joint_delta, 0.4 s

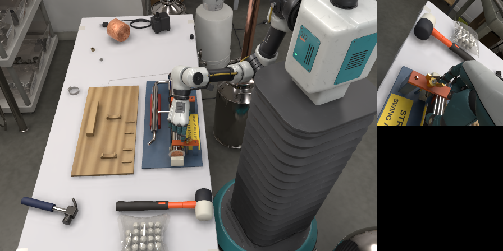R joints -5 14 113 44 -85 -50, 363 -198 852, 0 0 -100, 51 86 -1, 34, tips 15 15 124, 16 84 126, 7 43 74, -10 41 66, -21 39 60. Torso joints 442. Base. Camera 678 593 1870, -26 -60 -76, -92 39 0

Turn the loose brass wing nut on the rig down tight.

R446531546518524515497t500499500i498493500m500500500r500500499l499500499 B500500500
